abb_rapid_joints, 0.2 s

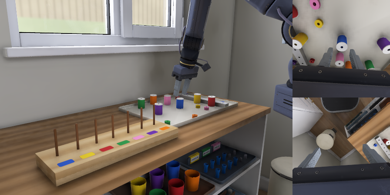R joints -45 27 -9 101 -13 64 43, 377 -10 292, 0 0 -100, 0 100 0, 110. L joints 40 38 13 103 -64 28 58, 457 440 75, 21 15 -97, -60 80 0, 44. Torso joints 541. Base. Camera -527 665 289, 97 -8 -23, -8 -100 0
T_ROB_R: MoveAbsJ [-44.7,27.3,-9.3,101.5,-13.2,64.2,43.0], vmax, fine, tool0;
T_ROB_R: g_MoveTo 110.0;
T_ROB_L: MoveAbsJ [40.2,37.6,13.1,102.7,-64.2,28.1,57.9], vmax, fine, tool0;
T_ROB_L: g_MoveTo 43.6;
Set_torso [541.0];
Set_base [0.0,0.0,0.0];

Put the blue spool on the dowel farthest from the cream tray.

T_ROB_L: MoveAbsJ [39.7,39.9,11.2,102.2,-66.4,26.0,59.4], vmax, fine, tool0;
Set_base [0.0,0.1,0.0];
